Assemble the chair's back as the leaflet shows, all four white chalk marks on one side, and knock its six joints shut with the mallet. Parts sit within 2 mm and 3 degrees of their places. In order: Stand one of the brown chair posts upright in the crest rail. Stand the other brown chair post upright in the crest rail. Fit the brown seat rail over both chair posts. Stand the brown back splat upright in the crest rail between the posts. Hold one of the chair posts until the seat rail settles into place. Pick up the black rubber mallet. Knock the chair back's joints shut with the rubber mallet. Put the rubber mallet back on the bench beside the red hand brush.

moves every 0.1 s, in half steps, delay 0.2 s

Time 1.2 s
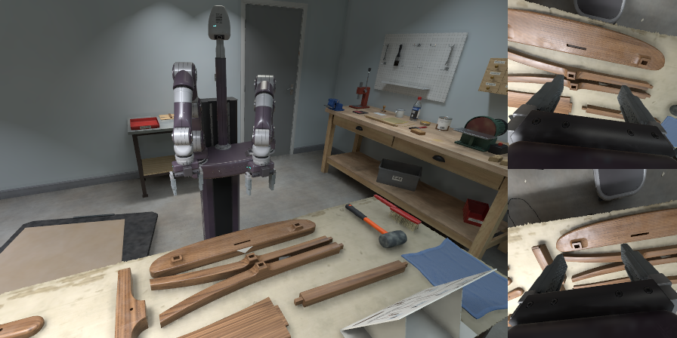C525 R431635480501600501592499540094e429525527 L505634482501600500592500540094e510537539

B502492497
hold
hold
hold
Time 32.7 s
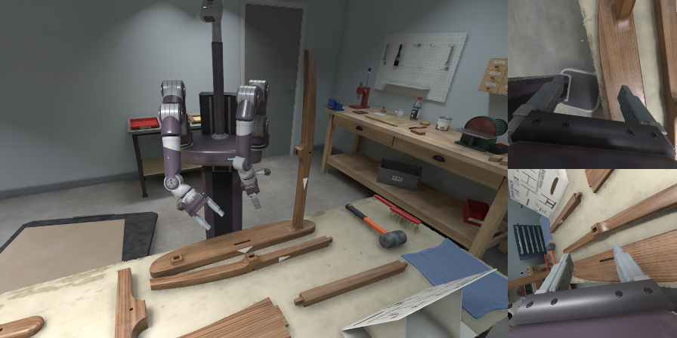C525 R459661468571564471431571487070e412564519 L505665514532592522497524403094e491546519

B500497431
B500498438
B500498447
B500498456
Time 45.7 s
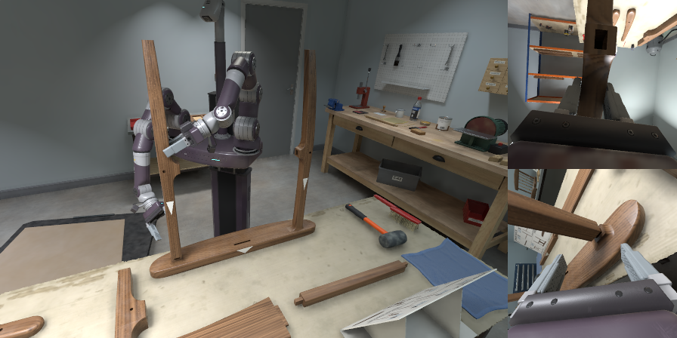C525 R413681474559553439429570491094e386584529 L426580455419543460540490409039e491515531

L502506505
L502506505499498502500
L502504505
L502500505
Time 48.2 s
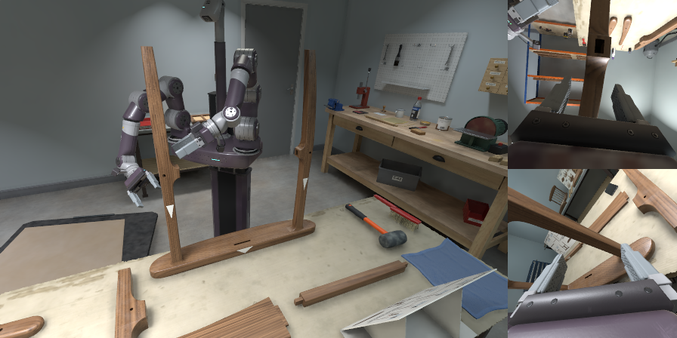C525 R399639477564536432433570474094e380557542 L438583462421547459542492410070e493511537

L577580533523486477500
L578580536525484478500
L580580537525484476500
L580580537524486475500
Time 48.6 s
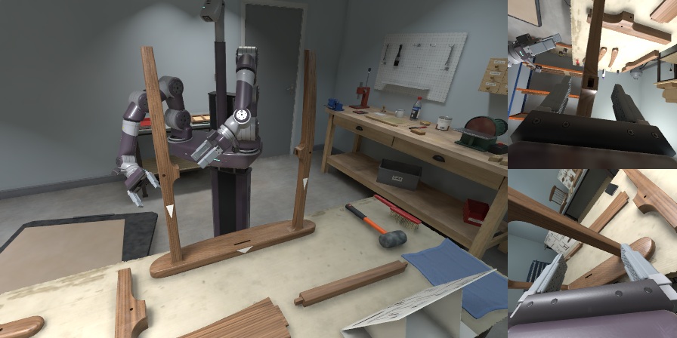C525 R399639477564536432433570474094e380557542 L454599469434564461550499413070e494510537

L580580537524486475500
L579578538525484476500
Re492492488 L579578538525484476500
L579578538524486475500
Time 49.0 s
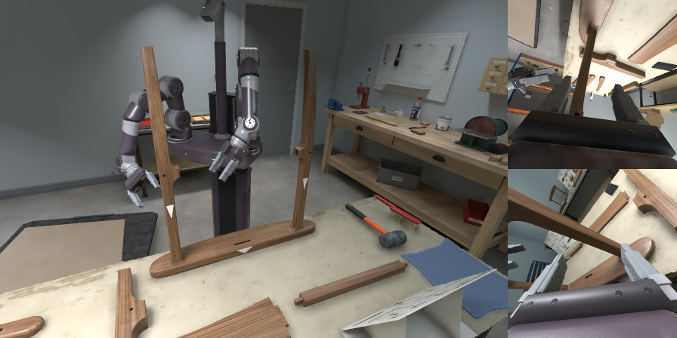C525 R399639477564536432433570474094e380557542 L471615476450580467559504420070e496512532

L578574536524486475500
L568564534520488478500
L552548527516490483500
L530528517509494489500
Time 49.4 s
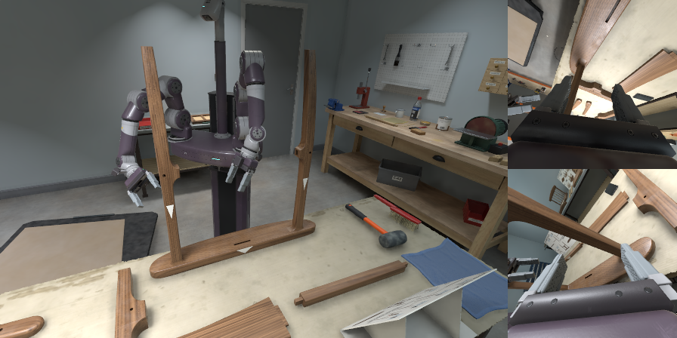C525 R399639477564536432433570475094e379556540 L487631484466591478568508427070e501515521

hold
hold
hold
hold
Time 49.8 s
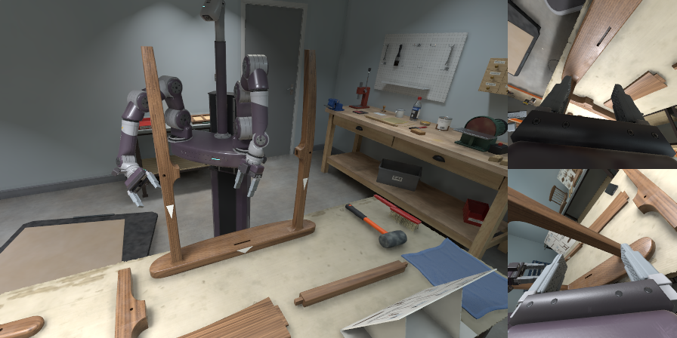C525 R399639477564536432433570475094e379556540 L492636486472594482571507430070e502517519

L502500501
R500498500 L503502499
hold
hold
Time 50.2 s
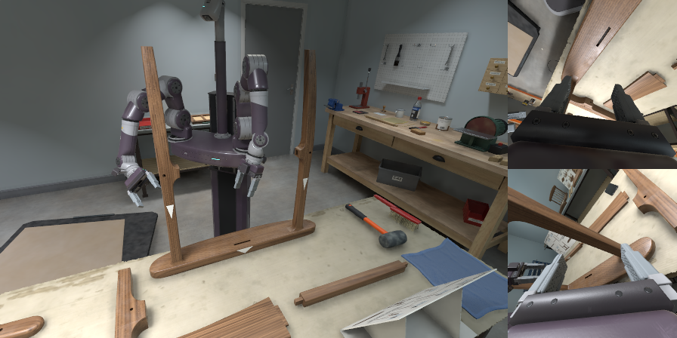C525 R399639477564536432433570475094e379556540 L493637486473594482571507430070e502517518

hold
B497500500
B490501500
B479501500
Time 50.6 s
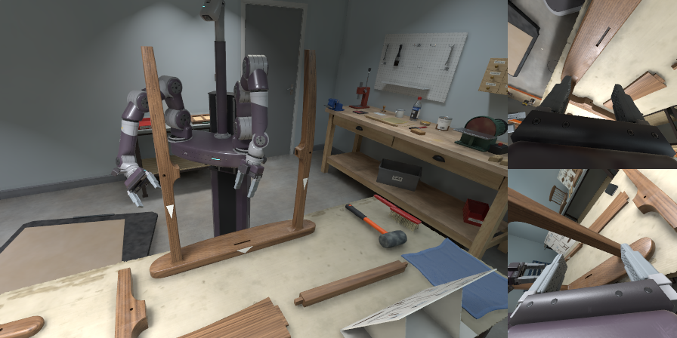C525 R399639477564536432433570475094e379556541 L493637486473594482571507430070e502517519

B467502500
B457502499
B449503499
B442503499
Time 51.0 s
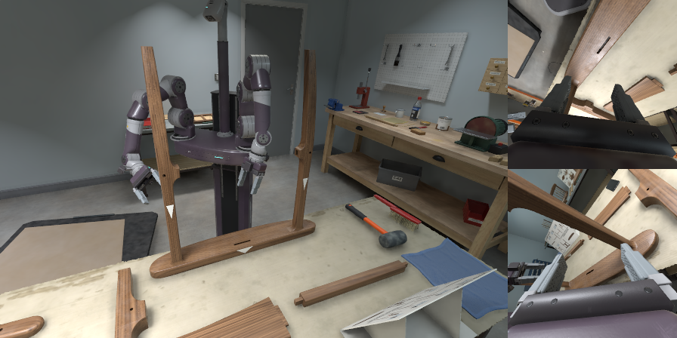C525 R404639489564536432433570475094e385555553 L498637498473594482571507430070e507517531

B437503500
B434503500
B432504500
B434504499
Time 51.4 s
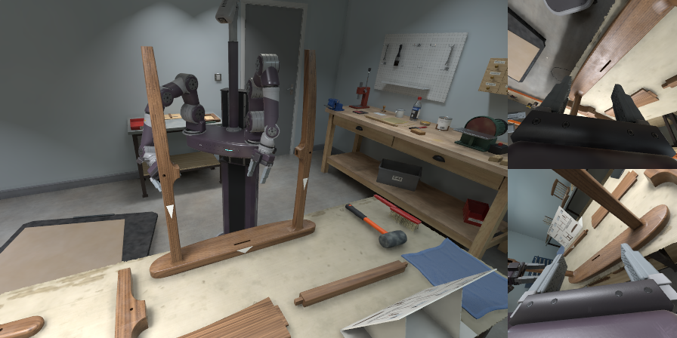C525 R415639513563536432433570475094e395556577 L509637522473594482571507430070e518517554

B436503499
B441503499
B447503500
B456502500
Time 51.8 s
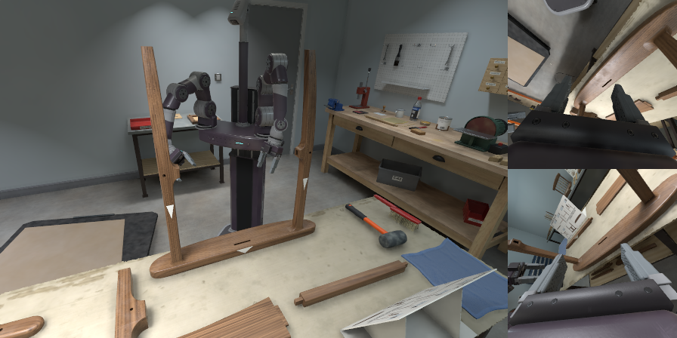C525 R426639538563536431433570475094e407556602 L520637547472594482571507430070e530517579

B466502500
B477501500
B488501500
B497504500
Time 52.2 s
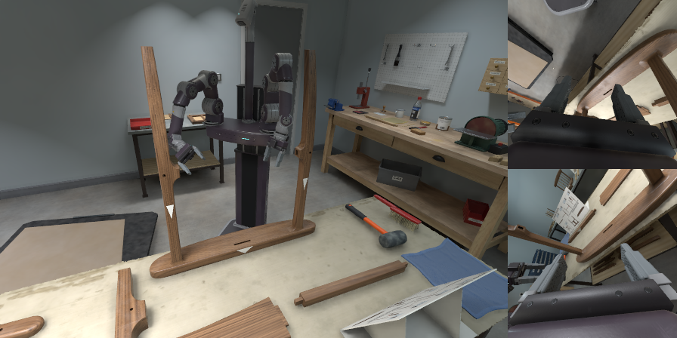C525 R433639553563536431433570475094e413556616 L527636561472594481571507430070e536517593

B502512500
B505524500
B506537500
B507548500
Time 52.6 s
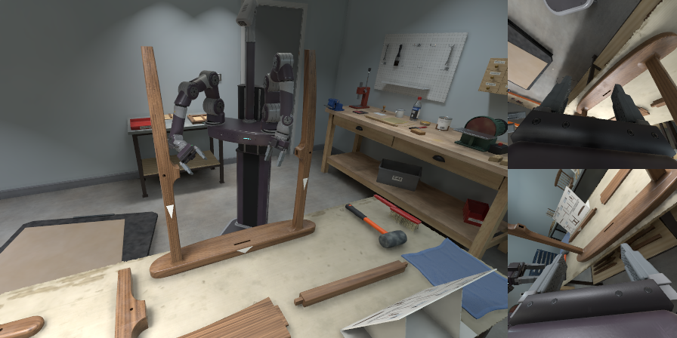C525 R436639550563536431433570475094e418556614 L530636559473595482571507430070e541517591

B507556500
B508561500
B509564500
B510564500
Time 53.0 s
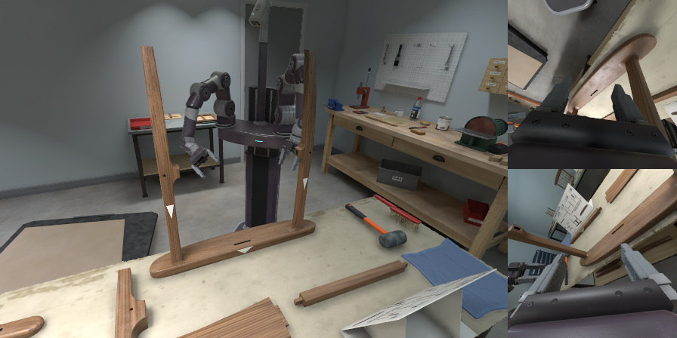C525 R458639539563536432433570475094e438556602 L552637547472594482571507430070e561517580

B509563499
B508557500
B507550500
B506540500
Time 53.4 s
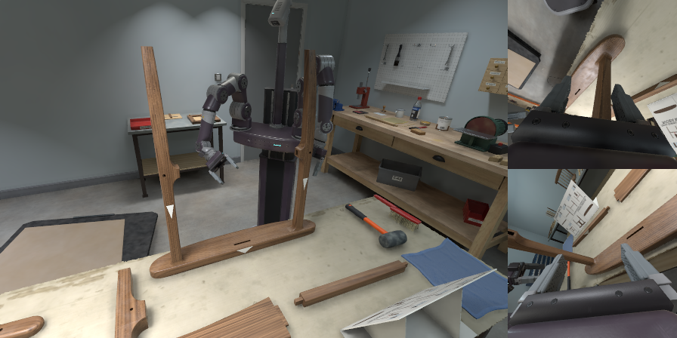C525 R481639525563536432433570475094e461556589 L575637533472594482571507430070e584517566

B504530500
B502517500
hold
hold
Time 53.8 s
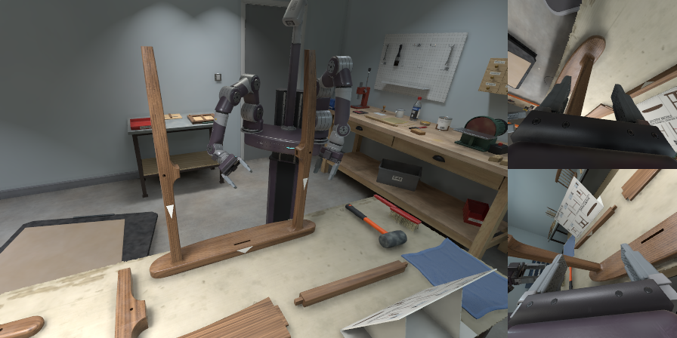C525 R493639518563536432433570475094e473556582 L587637527472594482571508430070e596517560

hold
hold
hold
hold
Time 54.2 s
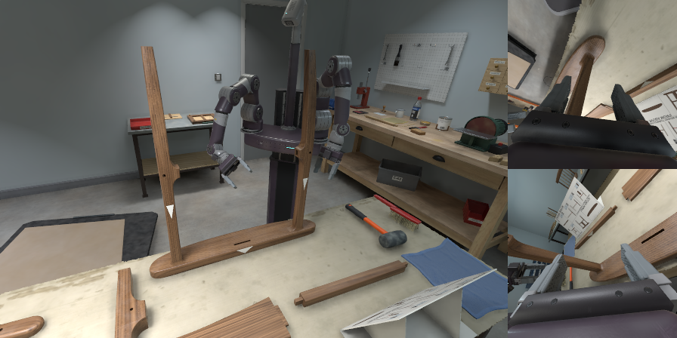C525 R492639519563536431433570475094e473556582 L586636527473594482571507430070e596517560

hold
hold
hold
R499504502 L499504502
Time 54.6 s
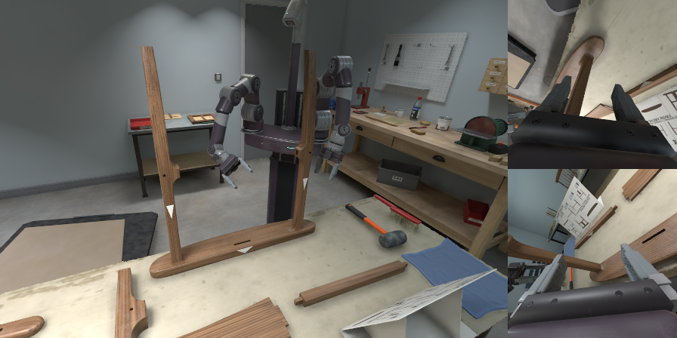C525 R493639519563536431433570475094e473556582 L586637527472594482571507430070e596517559

R502512501e500514500 L502514501e500514500
R502524501e502526501 L502524501e499526502
R501536503e500536500 L501534503e500536500
R499544502e497544497 L499544502e502544496
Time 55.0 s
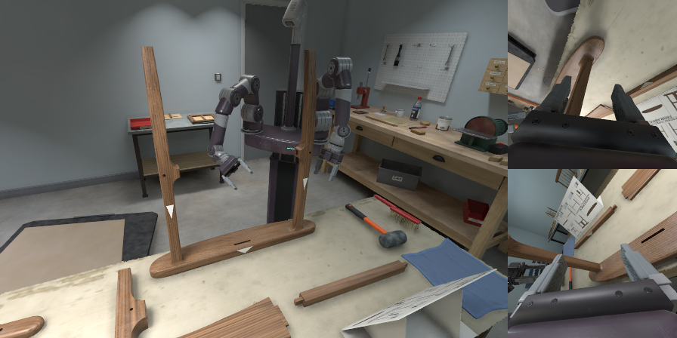C525 R493642519563536432433570475094e473559582 L586640527472594482571507430070e596520559

R499548502e499548497 L499550502e502550496
R499546502e500548500 L499548502e500548500
R501544503e500546500 L501544503e499546502
R501546503e500548500 L501544503e500546500
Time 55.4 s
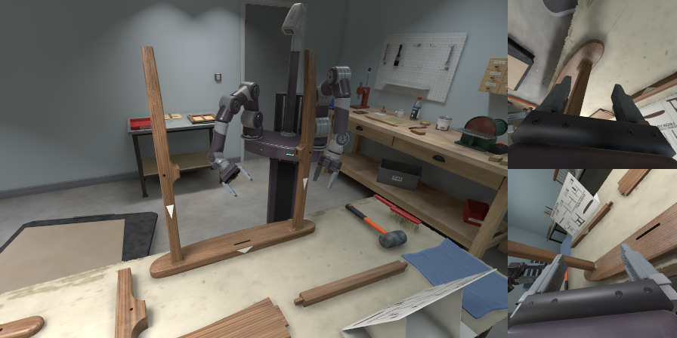C525 R492653519563536431433570475094e472569582 L586650527472594482571507430070e596530559

R501546503e500548500 L502544501e500546500
R500542500e500544500 L500544500e500546500
R500540500e500542500 L499542502e499544502
R501544503e500546500 L499544502e500544500
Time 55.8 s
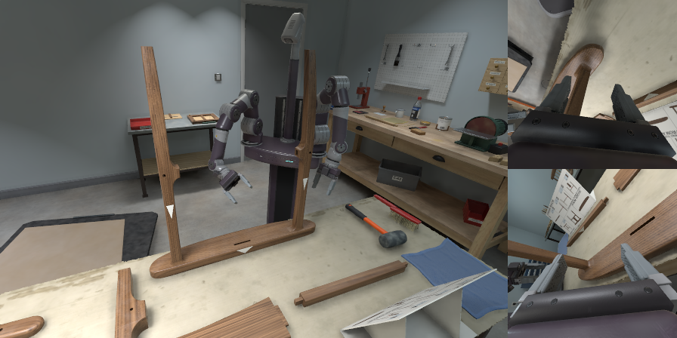C525 R492662519563536431433570475094e472579582 L586660527472594482571507430070e596540559

R501544503e500546500 L501542503e500544500
R499542502e500544500 L502542501e500544500
R500542500e500544500 L502542501e500544500
R500544500e500544500 L499544502e500544500
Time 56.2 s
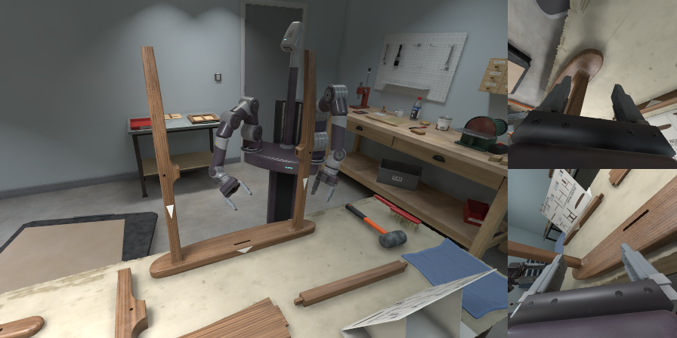C525 R492672519563536431433570475094e472588582 L586670527472594482571507430070e596550559

R501542503e500544500 L499542502e499544502
R501540503e501542503 L499540502e499542502
R499532502e503536503 L502532501e498536504
R499522502e502528505 L501524503e499528506
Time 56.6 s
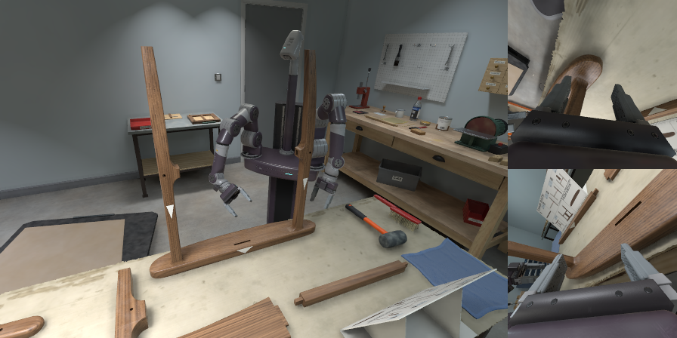C525 R492682519563536431433570475094e473598582 L586679527472594482571507430070e596559559

R500510500e503514503 Le500516504
Re500504500 L499502502
R501500503
hold
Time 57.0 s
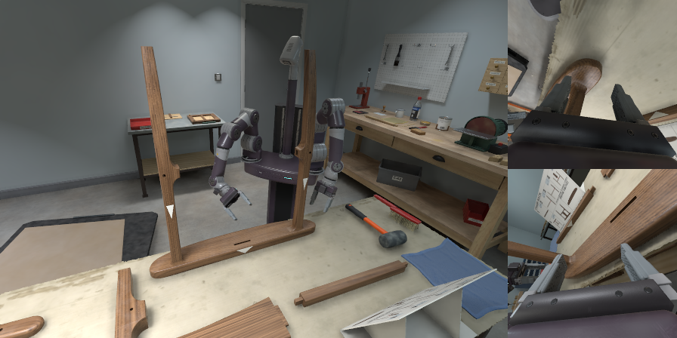C525 R492685518563536431433570475094e473601583 L586682527472594482571507430070e596562560

hold
L511504470496504500500
L522510433491510501500
L531514402488516502500
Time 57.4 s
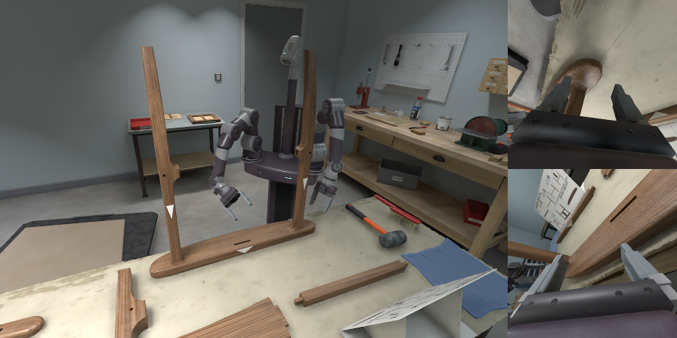C525 R492685519563536431433570475094e473601582 L587682525472594481570506429070e596563558

L538516381486518503500
L539518373484518502500
L540516371482518501500
L540516371482520501500
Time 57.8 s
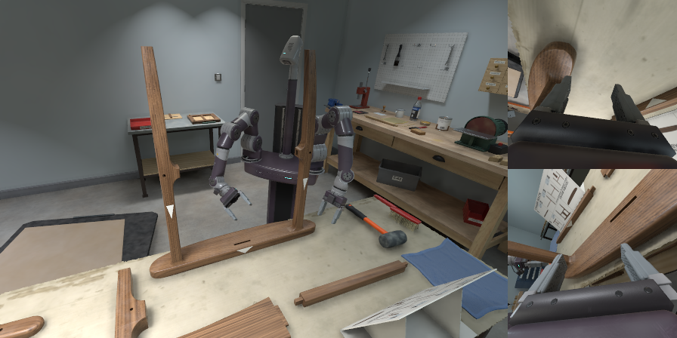C525 R492685519563536431433570475094e473601583 L594686501468592477560501420070e603571544

L541516370482520501500
L540516371480518500500
L540516371480518500500
L540514371482518501500
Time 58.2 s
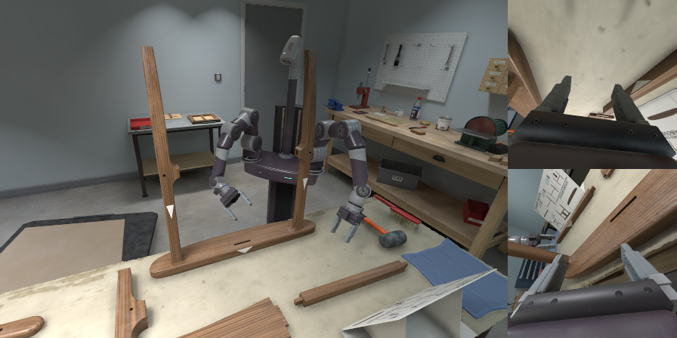C525 R492685519563536431433570475094e473601583 L603690474463589472548492413070e609584529

L538514375482518501500
L533514392482516501500
L526510415487512501500
L513502454491506501500
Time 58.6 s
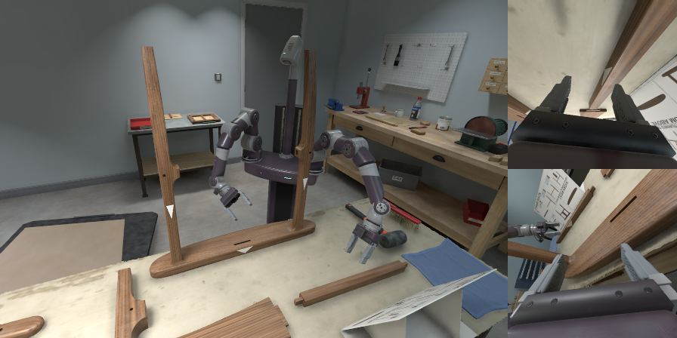C525 R493685519563536431433570475094e473601583 L611694448458585468536483408070e615602518

L504498485
hold
hold
hold
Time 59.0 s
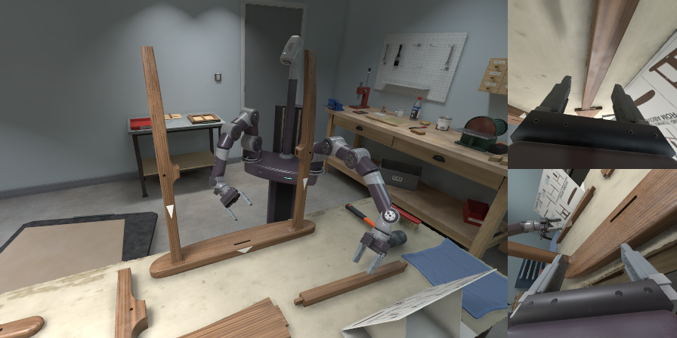C525 R493685519563536431433570475094e473601583 L613694442457584466533480408070e616608515

hold
L492510494
R499498502 L482526486498498499500
L476540481
L473546476498498499500
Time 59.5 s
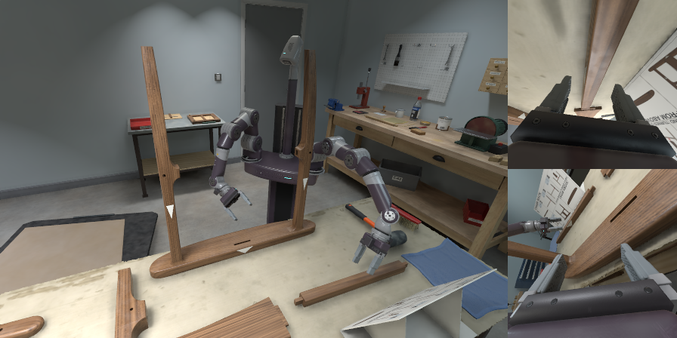C525 R493685519563536431433570475094e473601583 L612696441457584466533479408070e615610514

L475540478498496499500
L479532482
L491516492
L496504498
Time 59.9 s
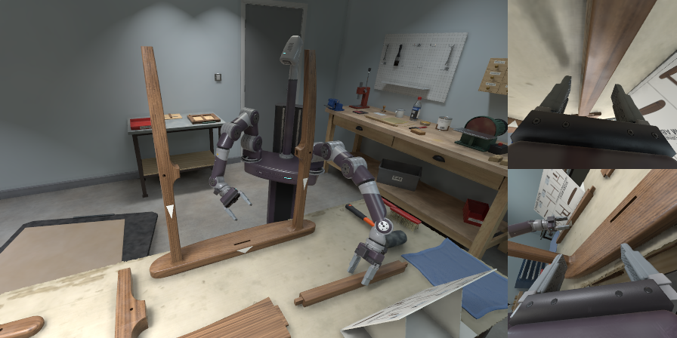C525 R493685518563536431433570475094e473601583 L606706436458583464535479409070e613619511

hold
L498498504501500498460
L498498504501500498460
L499496502500500500460
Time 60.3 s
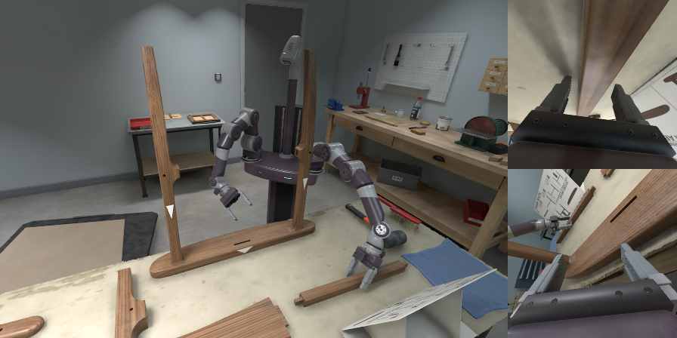C525 R493685519563536431433570475094e473601583 L606707435458583464535478409070e612620511

L500496500500500500460
L501504498498500499490
L501502498498500499490
L500502500498500499490
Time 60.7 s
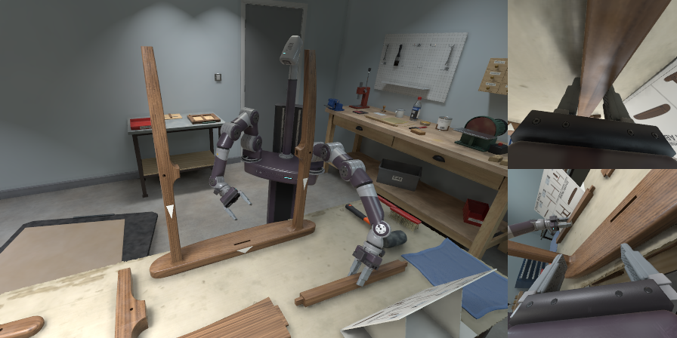C525 R493685519563536431433570475094e473601582 L605706436458584465535479409040e612620511

hold
hold
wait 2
R488496497502510490500
R473494491504520480500 L500500500
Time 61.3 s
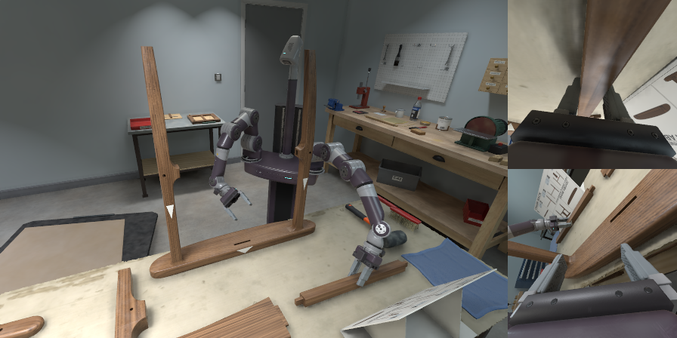C525 R493685519563536431433570475094e473601582 L605706435458584465535479409040e612620511

R462490488506530472500 L498486504500500500500
R454488485506536466500 L497466507502500501500
R450488485508540462500 L493440517506500502500
R448488489508540462500 L490426528511500505500
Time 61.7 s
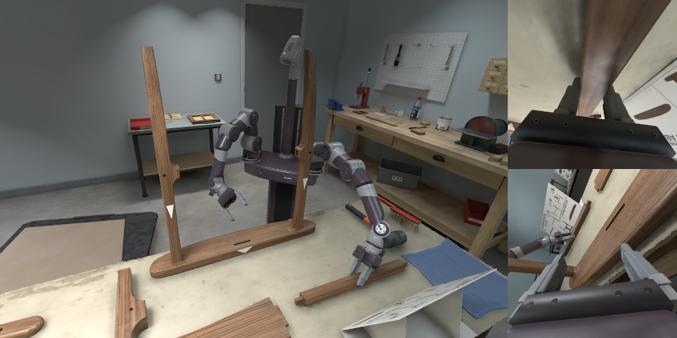C525 R485683515555528421444583491094e470603583 L605704436458584465535480409040e612617511

R446490488508540462500 L484426537515500506500
R447490486507538464500 L483430540517500507500
R447492486507538464500 L482434542515502506500
R449492487508540462500 L483436540509502504500
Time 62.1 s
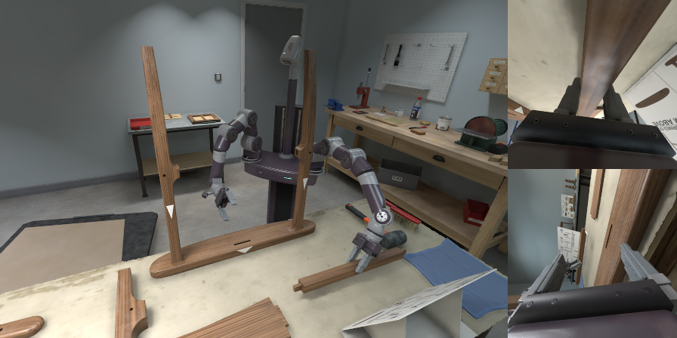C525 R474681512537520409470595509094e468605583 L602691443456586474537490407040e611604514

R448492489508540462500 L483438539498504499500
R448492489509540465500 L488438534487504494500
R446492488509540463500 L490446528482504492500
R446492488508540462500 L493460521483504493500
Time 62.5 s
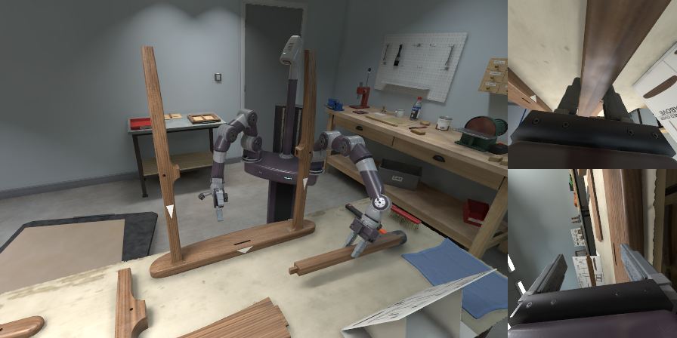C525 R463680509514519403501598520094e468603583 L599679450456586474535490407040e608590520

R447494491508540462500 L494476513491502496500
R448494489509540463500
R449496491509538463500
R449496491507538464500
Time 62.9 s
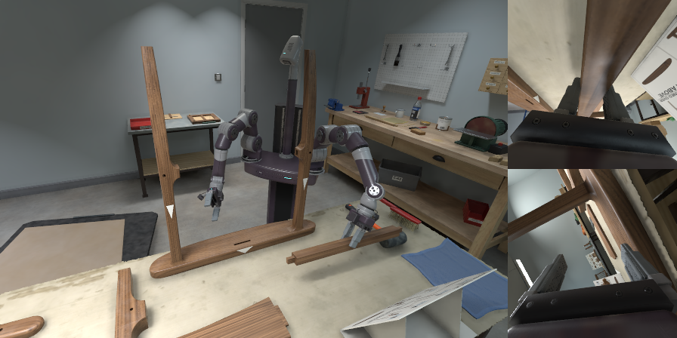C525 R452679506492525403534592521094e470600581 L598674453458585468533481407040e606584525

R449496491509540465500
R449496493509540463500
R450496494509538463500
R449496493509540463500
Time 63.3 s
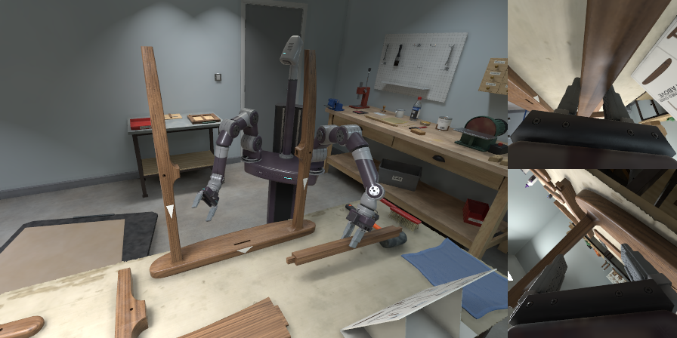C525 R441679504473535410563577512094e472595580 L598674453458585468533481407040e606584525

R450496494509540463500
R454496496507538464500
R460496496506532470500
R468496497506526476500
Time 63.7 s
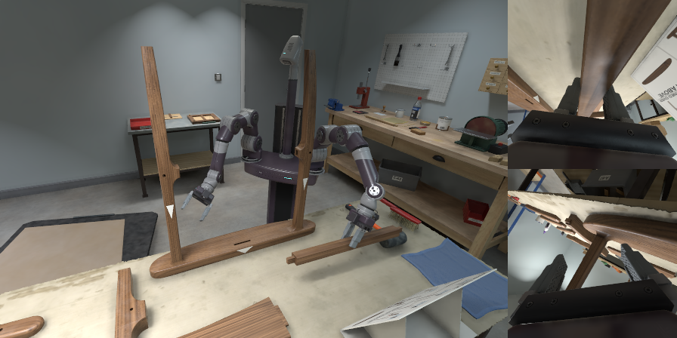C525 R430679502461550423583556495094e473591578 L598674453458585468533481407040e606584525

R482498501504514486500
hold
hold
hold
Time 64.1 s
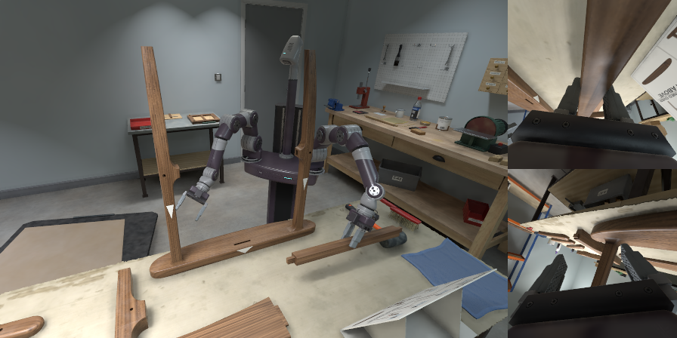C525 R426679502458557429587547486094e472589577 L598674453458585468533481407040e606584525

hold
R499498502
L498494504497500501500
L498492504
R499498502500502500500
hold
R499498502500500500500
